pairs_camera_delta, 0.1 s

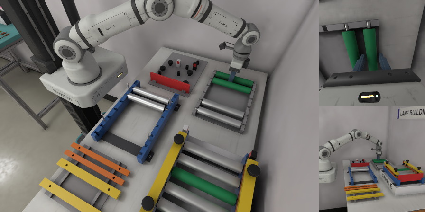R 359 -144 887, 2 63 78, 47 -69 54, 41. Base. Camera 1501, -3 -63 -78

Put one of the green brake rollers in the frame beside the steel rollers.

position x=-1 y=+1 z=+1 | base forward=+0 left=+0 turn_left=+0.0
